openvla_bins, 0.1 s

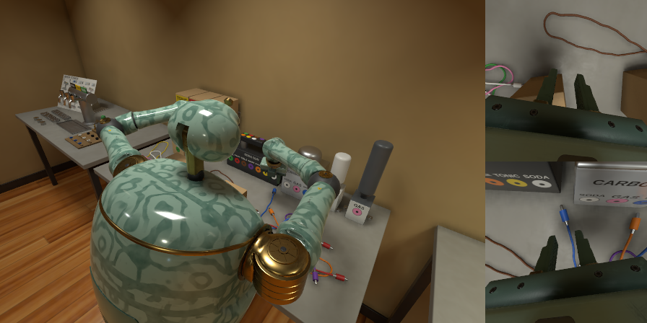R 144 84 1090, 10 65 75, 93 20 -30, 29. L -205 -52 1113, 17 77 62, 55 45 -71, 30. Base. Camera 732, 4 -86 -51

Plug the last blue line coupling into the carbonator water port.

130 127 130 128 122 125 68 128 128 128 128 128 128 68 128 128 128
